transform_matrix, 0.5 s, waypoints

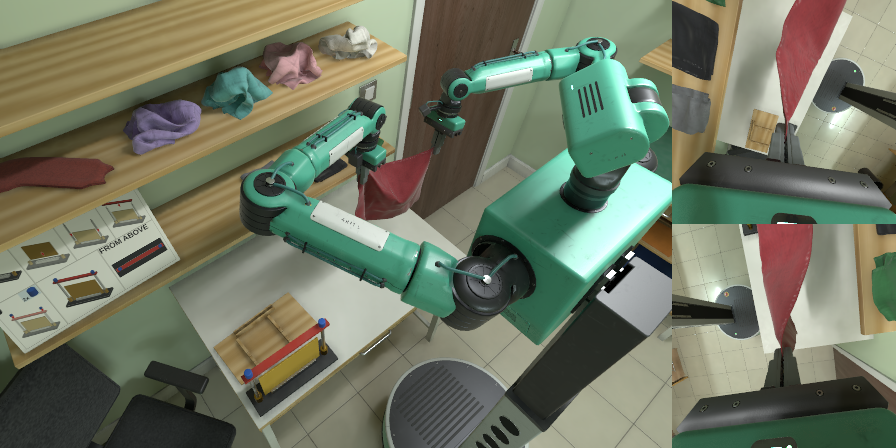R 530 -200 511, -5 21 -98, 100 1 -5, 2. L 541 91 560, 1 1 -100, -98 -18 -1, 2. Base. Camera -85 673 1405, 50 -39 -77, -63 -78 -1
right matrix: 0.004 0.999 -0.048 0.530 0.977 0.006 0.214 -0.200 0.214 -0.048 -0.976 0.511; gripper: 0.002
left matrix: 0.177 -0.984 0.005 0.541 -0.984 -0.177 0.010 0.091 -0.009 -0.007 -1.000 0.560; gripper: 0.002
base: 0.000 0.000 0.000

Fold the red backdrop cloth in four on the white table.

right matrix: 0.051 0.998 -0.020 0.522 0.999 -0.051 0.008 -0.219 0.007 -0.020 -1.000 0.519; gripper: 0.000
left matrix: -0.063 -0.998 0.004 0.543 -0.998 0.063 0.010 0.097 -0.010 -0.003 -1.000 0.522; gripper: 0.000
